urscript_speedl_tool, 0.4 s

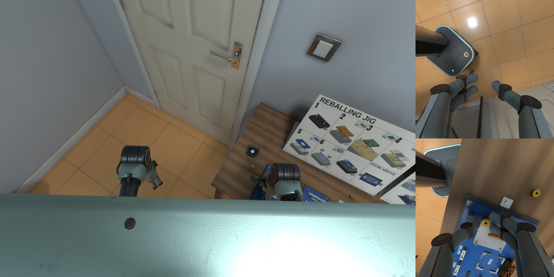R 237 821 162, 0 100 0, 13 0 99, 15, tips 0 -17 145, 12 16 146, -12 15 146. L -224 790 199, -3 100 -3, -62 1 78, 24, tips 0 21 145, 12 -20 147, -12 -20 146. Base. Camera 872, 0 90 44, 100 0 0

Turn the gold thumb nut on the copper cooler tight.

speedl(in_tool([-0.003, 0.001, 0.000, 0.01, 0.01, -2.14]), a=5) # right
rq_move(225) # right
set_thumb([0.000, 0.000, 0.000]) # right
set_index([0.000, 0.000, 0.000]) # right
set_middle([0.000, 0.000, 0.000]) # right
speedl(in_tool([0.000, 0.000, 0.000, 0.00, 0.00, 0.00]), a=5) # left
rq_move(207) # left
set_thumb([0.000, 0.000, 0.000]) # left
set_index([0.000, 0.000, 0.000]) # left
set_middle([0.000, 0.000, 0.000]) # left
set_base([0.000, 0.000, 0.000])
